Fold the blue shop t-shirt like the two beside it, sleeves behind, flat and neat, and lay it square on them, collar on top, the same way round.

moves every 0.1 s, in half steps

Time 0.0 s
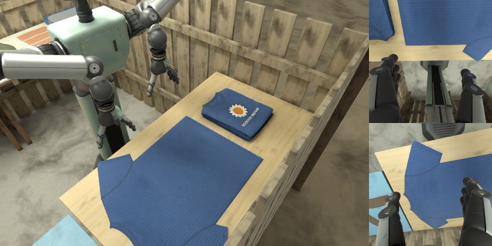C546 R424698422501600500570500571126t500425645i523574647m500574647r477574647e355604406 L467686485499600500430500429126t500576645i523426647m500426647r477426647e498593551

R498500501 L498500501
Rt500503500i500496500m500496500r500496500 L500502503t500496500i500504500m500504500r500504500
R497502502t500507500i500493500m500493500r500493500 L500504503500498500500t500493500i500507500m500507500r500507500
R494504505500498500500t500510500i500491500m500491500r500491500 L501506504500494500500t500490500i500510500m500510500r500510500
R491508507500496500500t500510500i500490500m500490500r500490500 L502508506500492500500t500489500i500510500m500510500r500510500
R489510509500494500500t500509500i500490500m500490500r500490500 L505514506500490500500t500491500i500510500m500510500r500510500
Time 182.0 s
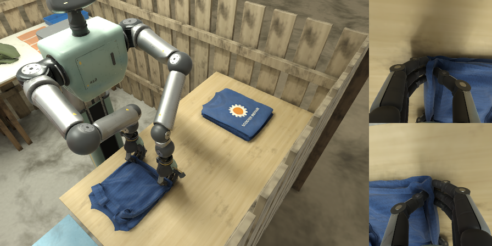C546 R432761439497600497563505577005t500489643i523510646m500511647r477511646e416654380 L472761407497600496437495423007t500512644i523488646m500487646r477488646e488647470

Rt500526485i500485493m500484493r500485494 Lt500474485i500515494m500516494r500515494
Rt500525485i500487494m500483493r500486494 Lt500475485i500514494m500516493r500514494
R498502501i500488495 L498500501
R497502500
Rm500482492 L497502500
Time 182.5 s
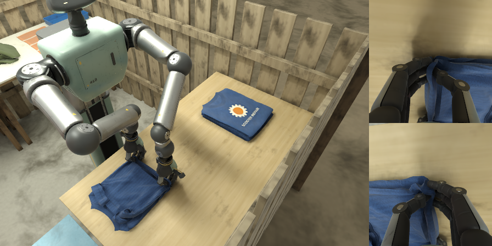C546 R432761439497600496563505577002t500493642i523503643m500513647r477506644e415654380 L471761407497600497437496423005t500510643i523493644m500487646r477492645e488647469

Rm500481492r500489495
Rt500522487
hold
hold
Rm500479491r500488495
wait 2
R498500501 L498498501
R497496500 L498494501
R497490500 L499490498
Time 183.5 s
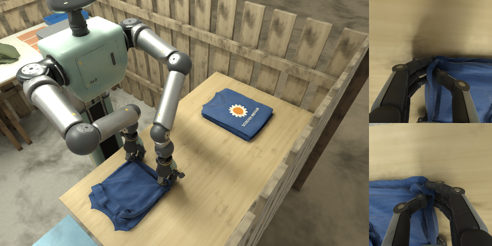C546 R432760438497600497563505577001t500495641i523499642m500514648r477506645e415654380 L471761407497600497437496423005t500510643i523493644m500487646r477492645e488646469

R496484498t500521487i500496498 L498484497
R496480498 L498478497
R495476497 L498474497
R493470498r500488494 L495470497r500511495
R492466496 L492466493
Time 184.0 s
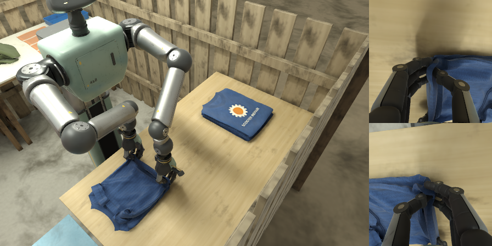C546 R431754437497600497563505577001t500495641i523497641m500514648r477506645e414650378 L470755405497600497437496423005t500510643i523493644m500487646r477493645e488643469

R492464493502500499500 L492464493502500499500
R491464492t500521487 L492462493
R488462491502500499500e480464485 L491460489502500499500
R491460492 L490460490502500499500
R491460492502500499500i500498499 L490460490502500499500
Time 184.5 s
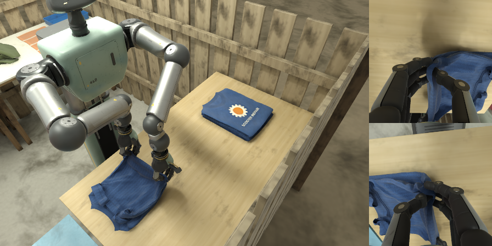C546 R429744435498600498563503578001t500495641i523497641m500514648r477506645e409641374 L468745403498600498437497423005t500510643i523493644m500487646r477493645e486636468

R490462490e477458487 L490462490502500499500
R488466491502500499500e482446496 L490464490502500499500
R490468490e479452493 L490466490502500499500
R491472492502500499500e476470488 L492472493
R492476493 L494476492502500499500
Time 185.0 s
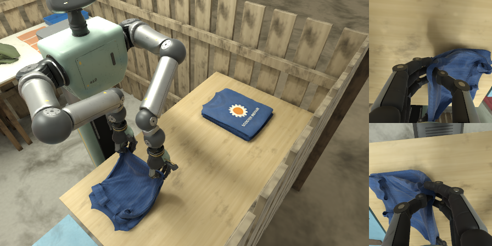C546 R426734432500600500563501578001t500496641i523496641m500514648r477506645e403630372 L466735400499600499437499423005t500510643i523493644m500487646r477493645e482631466

R493484498 L493484495
R496490498 L496490498
L498494501
hold
hold
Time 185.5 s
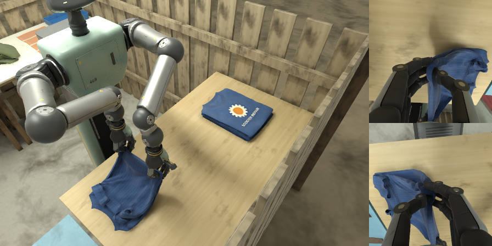C546 R425732431500600500563500578001t500496641i523496641m500514648r477506645e401628371 L465733399500600500437500423005t500510643i523493644m500487646r477493645e481629465

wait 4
R498498504 L501498502
R497496502 L500496500
R498492501 L498490501
R498488501 L498486501
R498484501 L498484501
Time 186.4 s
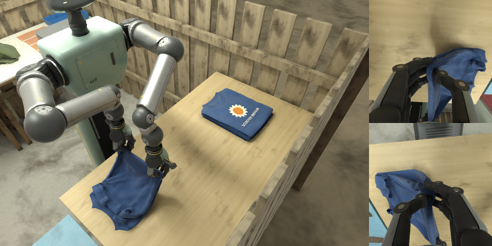C546 R425730431500600500563500578001t500495641i523496641m500514648r477506645e400627371 L465731399500600500437500423005t500510643i523493644m500487646r477493645e481628466

R500482500 L498482501
R499478498 L498478501
R497474500 L500474500
R498472501 L499470498
R498470501 L499468498
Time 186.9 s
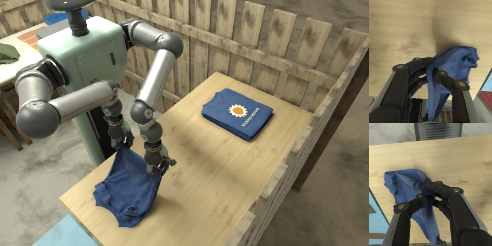C546 R425724430500600500563500578001t500496641i523496641m500514648r477506645e397622370 L465724398500600500437500423005t500510643i523493644m500487646r477493645e480624466

R498468501 L498466501
R500464500 L498464501
R500462500 L500462500
R500460500 L500460500
R498460501e478466504 L500458500
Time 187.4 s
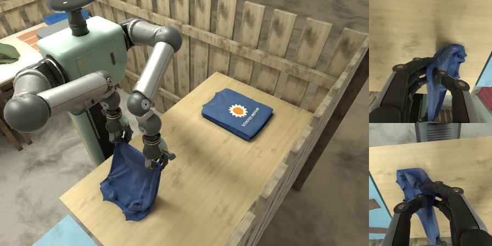C546 R425714430500600500563500578001t500496641i523496641m500514648r477506645e393616370 L465714398500600500436500423005t500510643i523493644m500487646r477493644e479619468

R498458501 L500458500
R500456500 L501456502
R501456502r500487494e476458508 L500456500
R501456502e472448517 L500454500
R501456502e473456514 L501454502
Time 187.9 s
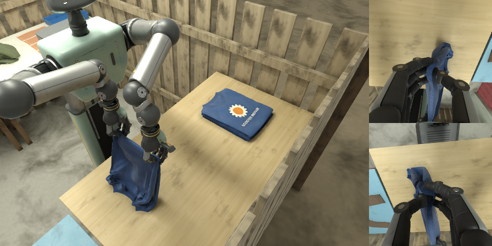C546 R426702429500600500563500578001t500496641i523496641m500514648r477506645e386604373 L465703397500600500436500423005t500510643i523494644m500487646r477493644e477612469

R501456502e475470507 L501454502e483464508
R501456502 L501456502e479458509
R501456502 L502456503e482464509
R502456503 L502456503
R505458503 L502456503
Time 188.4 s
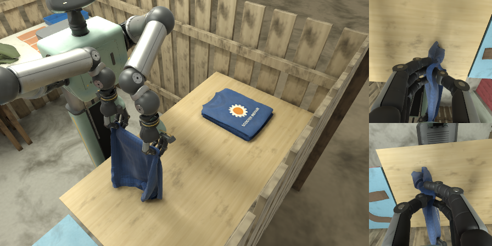C546 R426691429500600500563500578001t500495641i523496640m500514648r477506645e380597375 L466692397500600500436500423005t500510643i523494644m500487646r477493644e473603472

R505458503m500478491 L502458503e483474508
R504460505 L505460503e480470510
R504460505 L505460503e480472510
R504462505e481472518 L504460505e485480507
R504464505e476464524 L505462506500498500500
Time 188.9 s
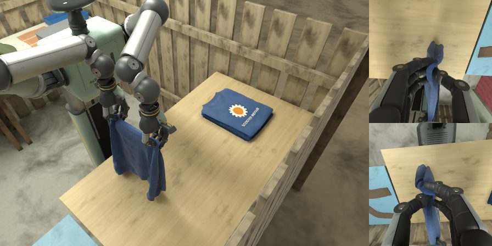C546 R428679430500600500563500578001t500496641i523496640m500514648r477506645e375591378 L467679397500600500436500423005t500510643i523494644m500487646r477494644e468596474

R504466505e482470522 L505466506
R505468506t500521487 L505468503
R505472503 L504470505
R504474505 L504474505
R504476505m500477490 L504476505
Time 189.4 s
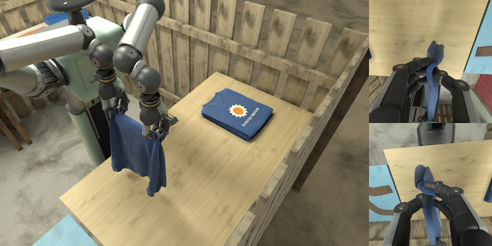C546 R429670430500600500563500578001t500496641i523496640m500514648r477506645e372586382 L469671398500600500437500422005t500510643i523494644m500487646r477494644e465592475

R504480505i500498499 L501480504
R501484504 L502482503
R500486503 L502486503
R500490503 L500490503e489488506
R501494504 L500494503e491488507
